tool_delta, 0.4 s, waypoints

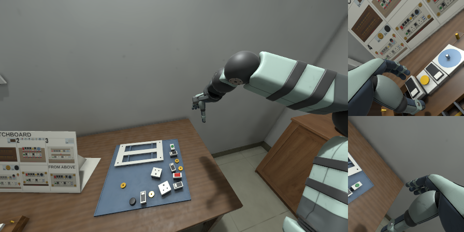R 107 286 415, 0 100 0, -26 0 97, 81, tips 13 -10 103, 18 89 104, 3 90 105, -11 90 102. L -737 553 69, 8 100 0, 21 -2 -98, 54, tips 12 -6 105, 20 -72 106, 5 -73 106, -8 -34 55. Base. Camera 1413, 0 59 81, 100 0 0

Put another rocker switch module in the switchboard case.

R500500500 L502530489491492500501t500501500i500500500m500500500r500500500 B500500500
